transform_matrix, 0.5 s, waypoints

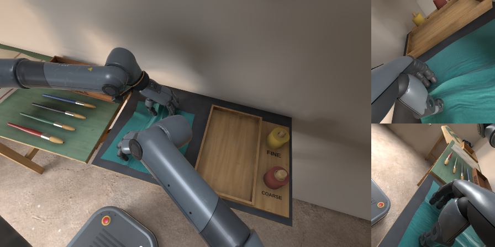R 378 -33 866, 0 2 -100, -28 96 1, 62, tips 16 5 123, 27 83 125, 6 84 125, -16 82 121. L 555 8 866, 0 0 -100, -45 89 0, 37, tips 18 -25 123, 26 -76 124, 6 -80 123, -16 -83 121. Base. Camera 250 -253 1438, 47 25 -85, 53 -85 5
right matrix: -0.961 -0.275 0.002 0.378 -0.275 0.961 0.015 -0.033 -0.006 0.014 -1.000 0.866; gripper: 0.062; thumb: 0.016 0.005 0.123; index: 0.027 0.083 0.125; middle: 0.006 0.084 0.125; ring: -0.016 0.082 0.121
left matrix: -0.891 -0.454 0.000 0.555 -0.454 0.891 0.000 0.008 0.000 0.000 -1.000 0.866; gripper: 0.037; thumb: 0.018 -0.025 0.123; index: 0.026 -0.076 0.124; middle: 0.006 -0.080 0.123; ring: -0.016 -0.083 0.121
base: 0.000 0.000 0.000

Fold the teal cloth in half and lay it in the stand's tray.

right matrix: -0.960 -0.279 -0.003 0.378 -0.279 0.960 0.012 -0.032 0.000 0.012 -1.000 0.864; gripper: 0.040; thumb: 0.017 0.021 0.123; index: 0.026 0.067 0.124; middle: 0.006 0.073 0.124; ring: -0.015 0.070 0.121
left matrix: -0.891 -0.454 0.000 0.556 -0.454 0.891 -0.003 0.009 0.002 -0.002 -1.000 0.862; gripper: 0.000; thumb: 0.020 -0.058 0.112; index: 0.024 -0.048 0.117; middle: 0.006 -0.056 0.121; ring: -0.014 -0.062 0.121
